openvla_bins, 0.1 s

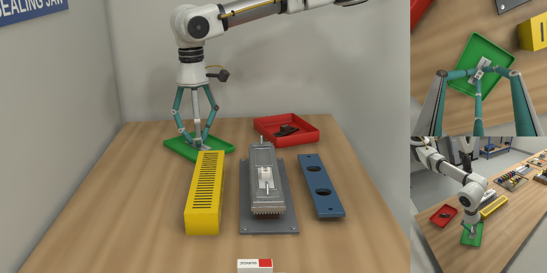R -18 10 1106, 7 93 36, -83 25 -50, 19, tips 0 -12 199, 15 8 199, -16 8 199. Base. Camera 429, -7 -93 -36

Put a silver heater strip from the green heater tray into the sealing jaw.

128 124 127 128 128 128 6 128 128 128 129 129 128 128 128 128 128 128 128
